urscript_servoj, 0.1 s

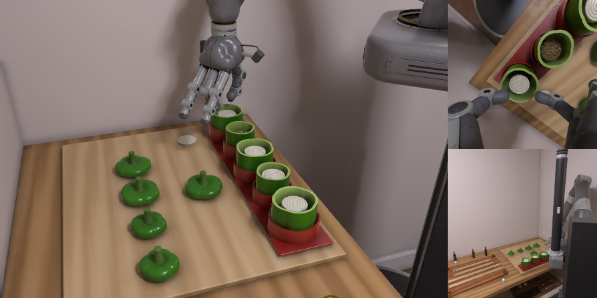R joints 11 38 25 123 -42 29 -49, 490 82 106, 0 2 -100, 15 99 2, 46, tips 0 -36 158, 30 124 157, 0 33 160, -30 125 157. Torso joints 912. Base. Camera 62 1021 569, 36 -79 -50, -91 -41 -1
servoj([0.2005, 0.6588, 0.4277, 2.1513, -0.7256, 0.5092, -0.8599])
rq_move(179)
set_thumb([0.000, -0.036, 0.158])
set_index([0.030, 0.124, 0.157])
set_middle([0.000, 0.033, 0.160])
set_ring([-0.030, 0.125, 0.157])
set_torso([0.912])
set_base([0.000, 0.000, 0.0000])

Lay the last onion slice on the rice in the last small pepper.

servoj([0.2036, 0.7106, 0.4943, 2.0510, -0.7828, 0.6079, -0.9486])
rq_move(178)
set_ring([-0.030, 0.124, 0.157])
set_base([0.000, 0.000, 0.0003])
